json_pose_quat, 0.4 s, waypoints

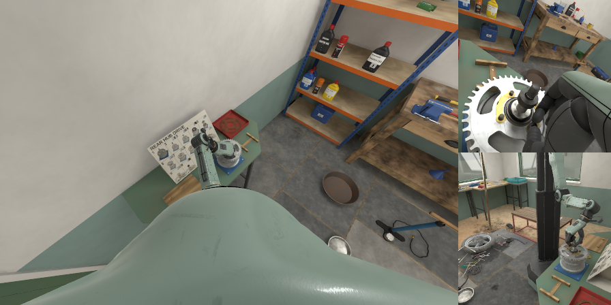R 618 -11 143, 15 1 -99, 6 -100 0, 1, tips 22 40 129, 24 68 131, 8 52 88, -13 49 78. Base. Head -3 58. Camera 98 -4 992, 53 -3 -85, -5 -100 0
{"arm": {"position": [0.618, -0.011, 0.143], "rotation": [0.001, -0.997, -0.032, -0.074], "gripper": 0.001, "thumb": [0.022, 0.040, 0.129], "index": [0.024, 0.068, 0.131], "middle": [0.008, 0.052, 0.088], "ring": [-0.013, 0.049, 0.078]}, "base": [0.000, 0.000, 0.000], "head": [-0.055, 1.013]}

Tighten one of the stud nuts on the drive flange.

{"arm": {"position": [0.618, -0.008, 0.143], "rotation": [-0.023, -0.957, 0.281, -0.067], "gripper": 0.000, "thumb": [0.023, 0.047, 0.126], "index": [0.026, 0.062, 0.128], "middle": [0.008, 0.052, 0.083], "ring": [-0.013, 0.049, 0.074]}}
